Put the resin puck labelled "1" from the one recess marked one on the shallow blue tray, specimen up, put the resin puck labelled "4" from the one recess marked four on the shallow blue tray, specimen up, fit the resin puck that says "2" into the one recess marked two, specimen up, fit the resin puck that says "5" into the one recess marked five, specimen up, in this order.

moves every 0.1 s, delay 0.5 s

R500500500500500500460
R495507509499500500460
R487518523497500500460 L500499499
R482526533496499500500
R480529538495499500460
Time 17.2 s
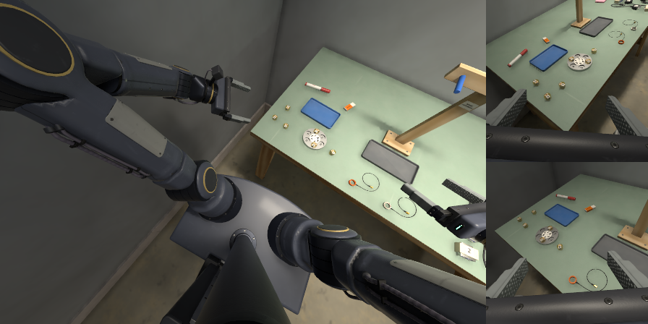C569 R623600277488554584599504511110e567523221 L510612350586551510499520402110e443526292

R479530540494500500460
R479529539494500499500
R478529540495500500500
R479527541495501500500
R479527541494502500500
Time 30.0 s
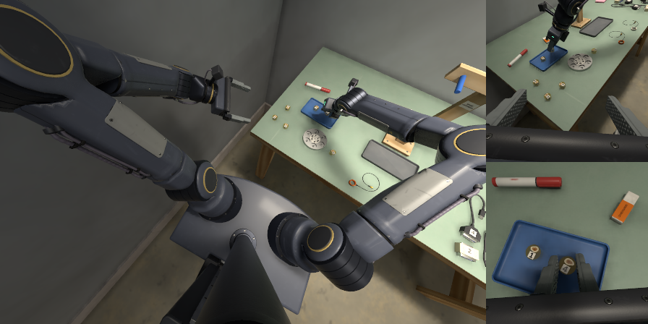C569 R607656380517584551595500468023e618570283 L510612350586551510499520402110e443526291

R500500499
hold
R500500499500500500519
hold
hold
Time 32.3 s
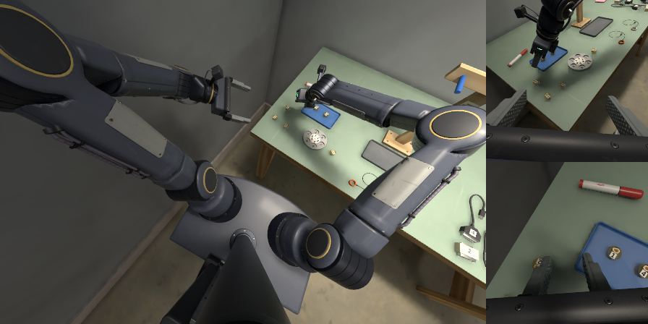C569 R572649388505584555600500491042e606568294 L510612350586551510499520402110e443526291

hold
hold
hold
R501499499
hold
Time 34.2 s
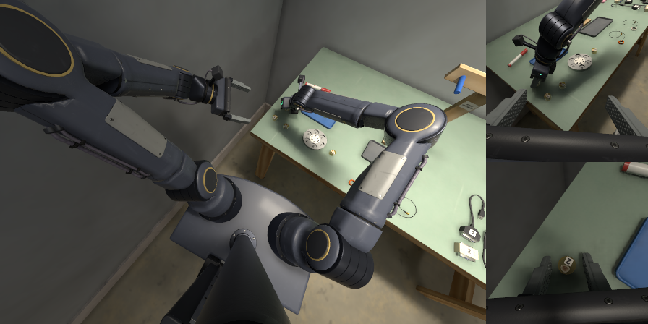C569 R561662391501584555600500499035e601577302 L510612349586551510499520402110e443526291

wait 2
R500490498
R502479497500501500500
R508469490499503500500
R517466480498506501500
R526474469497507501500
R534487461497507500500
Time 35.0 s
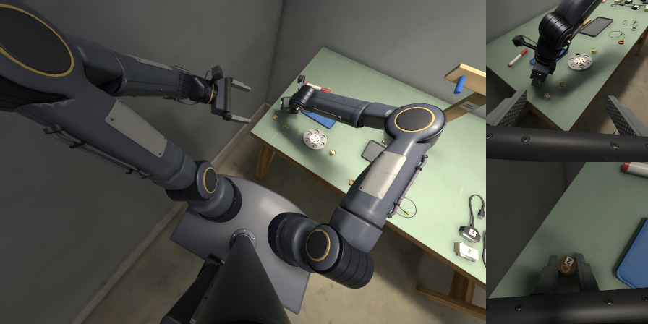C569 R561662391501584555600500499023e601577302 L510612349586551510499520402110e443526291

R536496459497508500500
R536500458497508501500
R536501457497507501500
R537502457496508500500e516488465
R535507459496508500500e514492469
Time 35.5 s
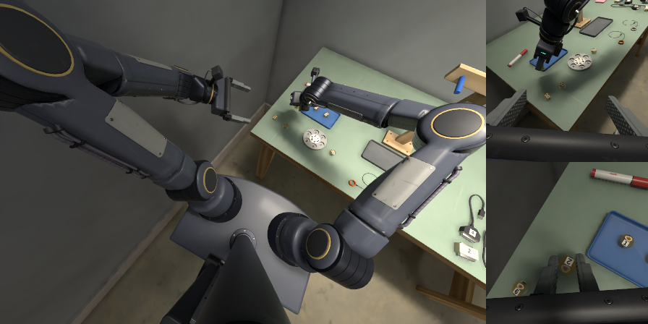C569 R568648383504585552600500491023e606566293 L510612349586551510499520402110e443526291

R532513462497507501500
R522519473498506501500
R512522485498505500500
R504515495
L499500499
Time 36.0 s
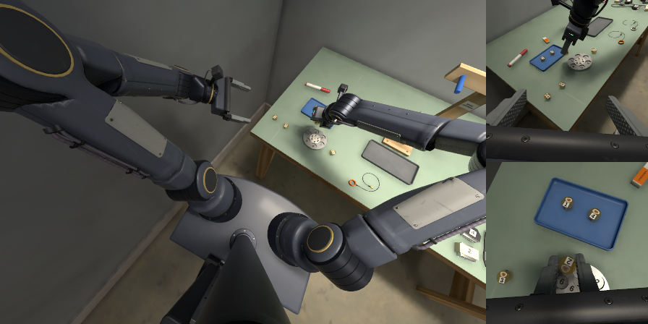C569 R589648358511588546597500476023e615556274 L510612350586551510499520402110e443526292

hold
hold
hold
hold
hold
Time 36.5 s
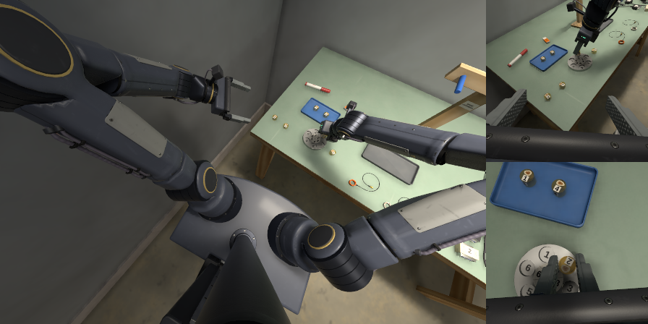C569 R598657348514590542595500468023e619556269 L510612350586551510499520402110e443526291

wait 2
R499503499
R499507499
R499507499
R500505499
R500503500503500499500
R500501500505500498500
R500502499507500498500
R500502498508500497500
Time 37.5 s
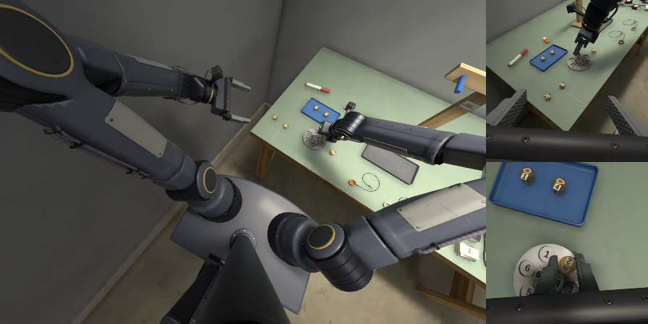C569 R598658349514590542595500468023e619557270 L510612350586551510499520402110e443526291

R499502498506500498500
hold
hold
hold
R500501499499500500518
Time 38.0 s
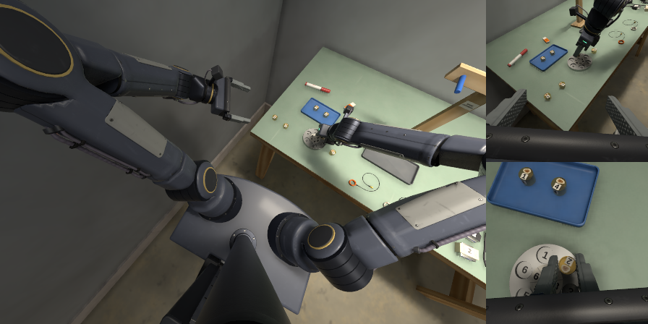C569 R598660349516586548595500468023e620558270 L510612350586551510499520402110e443526291

hold
hold
hold
hold
hold
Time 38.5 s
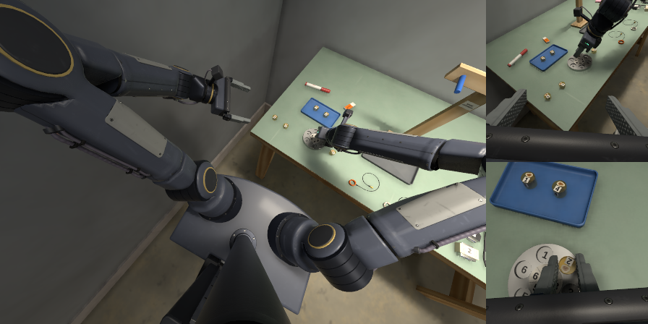C569 R598660349518583553595500468023e621559270 L510612350586551510499520402110e443526292

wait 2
R500491499
R500483497500501501500
R504476487499503501500
R510474475498505501500
R515484465498506501500
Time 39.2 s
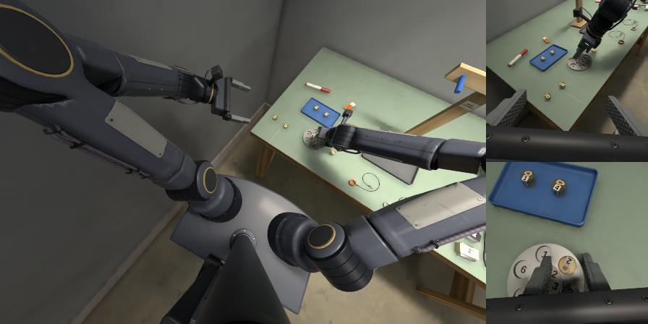C569 R598661348518584552595500468041e620559270 L510612350586551510499520402110e443526291

R516498461498507501500
R513508468498506501500
R508513479498504500500
R504510490499502500500
hold
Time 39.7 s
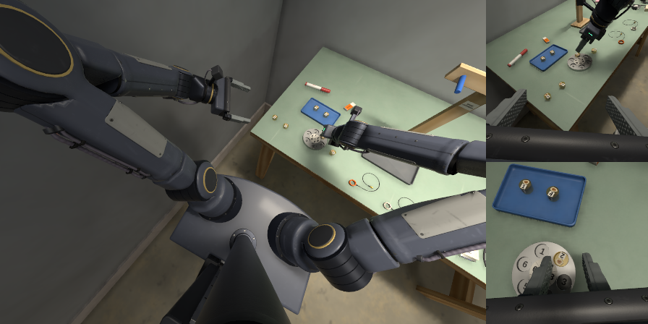C569 R600652343519585550593500463041e617550262 L510612349586551510499520402110e443526291

hold
hold
R500508499
R500516499
R500515499
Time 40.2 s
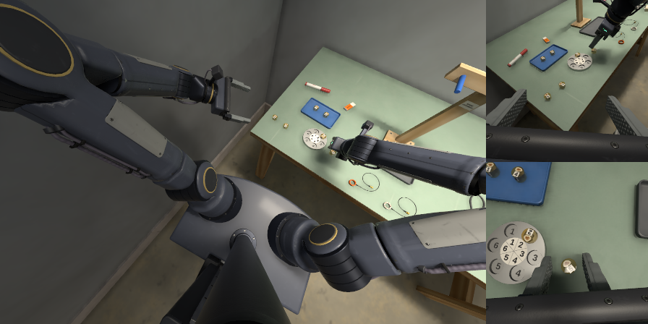C569 R606655329522586545590500455041e617548254 L510612350586551510499520402110e443526292

R499510499500500500460
R499506499500500500460
R500504499500500500460
hold
hold
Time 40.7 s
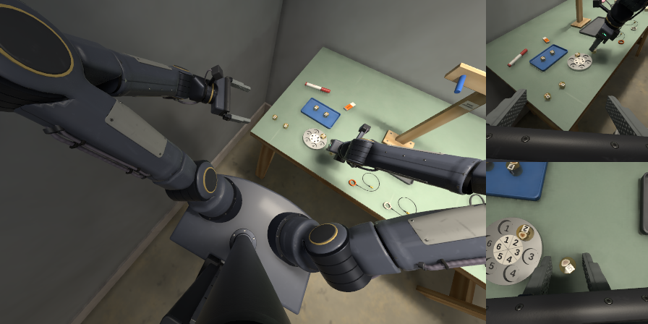C569 R606658329522586545590500455041e620550256 L510612350586551510499520402110e443526292

hold
hold
R499499500500500500464
hold
hold
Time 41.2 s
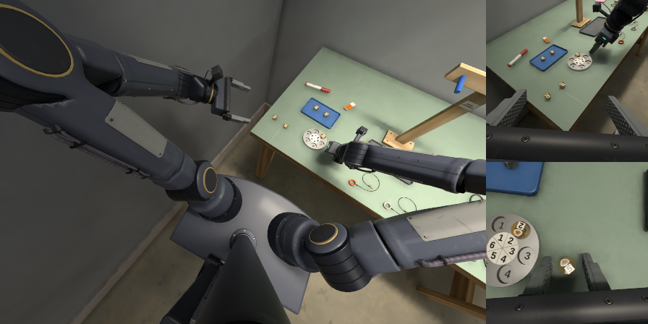C569 R606662329522586545589500455041e622554258 L510612350586551510499520402110e443526291

hold
R500491499
R498482500500499500500
R489473505499496500500e486481492
R478470512497492501500e484482497
R467478519496490501500e488492510
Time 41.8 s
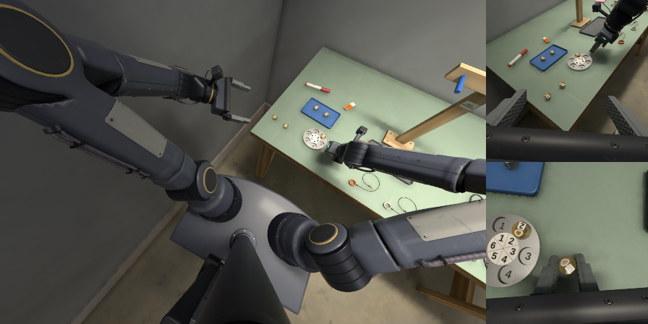C569 R606662329522586545589500455023e622554258 L510612350586551510499520402110e443526292

R459491523495490502500
R457502524495489502500
R459508523496489501500
R471514515497492501500
R484517508498494501500
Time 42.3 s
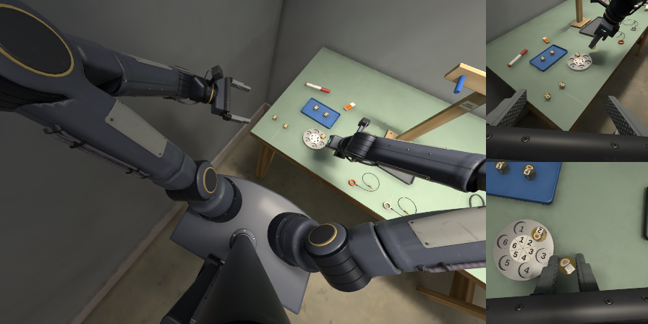C569 R601652332519587545592500461023e616546256 L510612350586551510499520402110e443526292

R494512502
hold
L500499499
hold
R500500500
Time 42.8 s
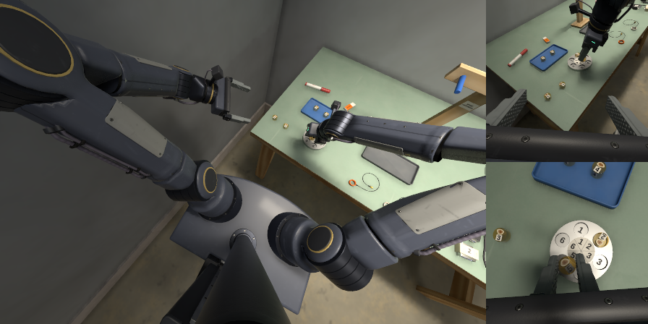C569 R581653343509591540598499478023e613552272 L510612350586551510499520402110e443526291

R500503500
R500506499
R500505499
R500504499
R501503500503500500500
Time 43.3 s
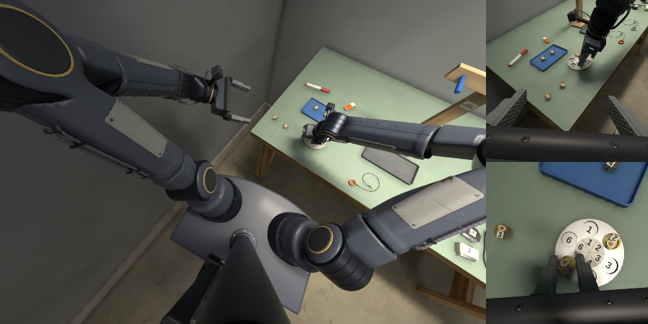C569 R579657345507592539598500482023e613554274 L510612350586551510499520402110e443526291

R501502500506500499500
R500502499508500498500
R499502498508500499500
R499501497505500500500
hold
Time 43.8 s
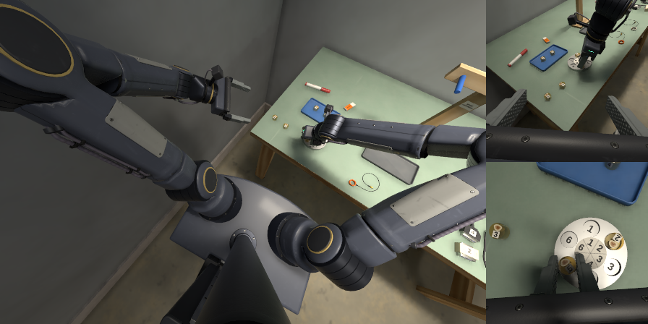C569 R579660345507592540598500482023e614556276 L510612350586551510499520402110e443526292

hold
hold
R500500499500500500518
hold
hold
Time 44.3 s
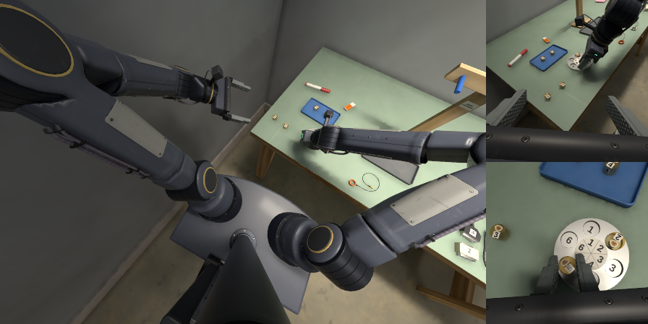C569 R579661345509586550598500482023e615557276 L510612350586551510499520402110e443526292

hold
hold
hold
R500492499
R501480498
R504469491
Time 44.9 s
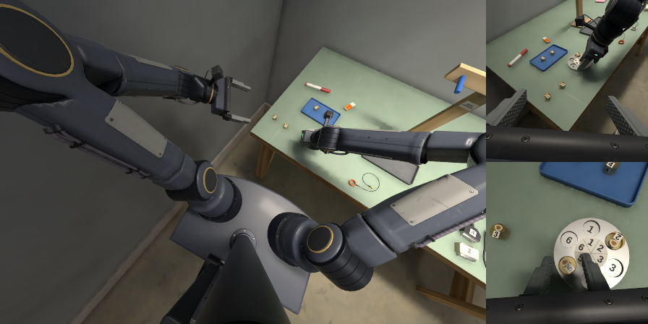C569 R579661345509586550598500482041e615557276 L510612350586551510499520402110e443526292

R510462481
R515460473e492468450
R517463469e489471445
R518467468e484474445
R517471470
R512480479
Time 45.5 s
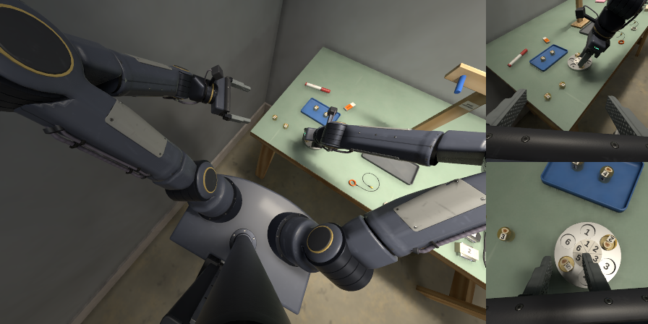C569 R580653343509586550598500482041e613550270 L510612350586551510499520402110e443526291

R505491490
hold
hold
hold
hold
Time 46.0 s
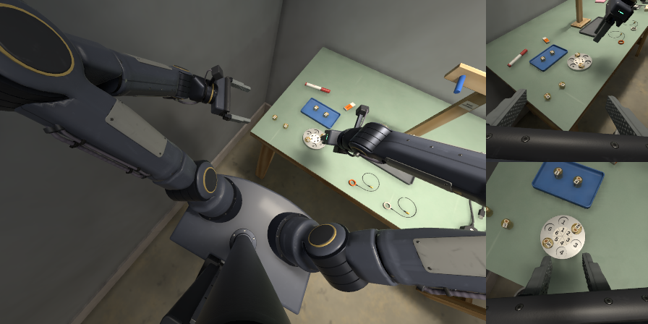C569 R589634328509586550598500482041e605535241 L510612350586551510499520402110e443526292

hold
hold
hold
hold
hold
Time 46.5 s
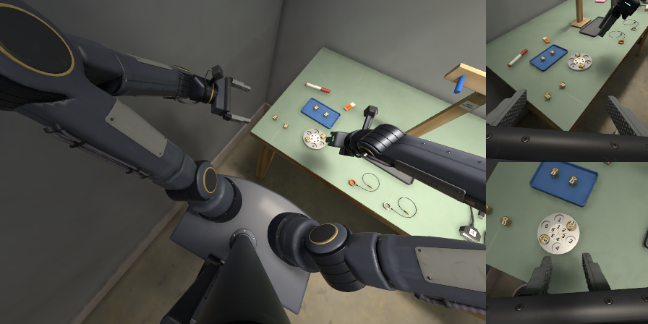C569 R590632325509586550598500482041e603533237 L510612350586551510499520402110e443526292

hold
hold
hold
hold
hold
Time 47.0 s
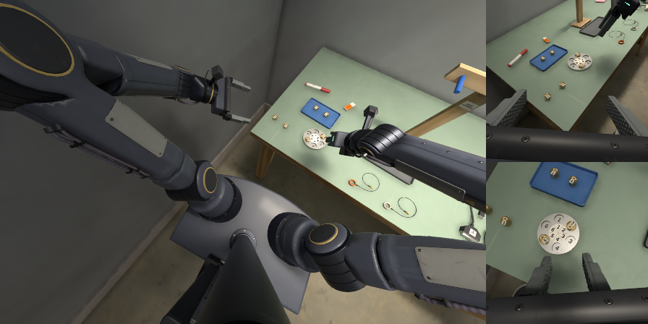C569 R590632326509586550598500482041e603533237 L510612350586551510499520402110e443526292

done
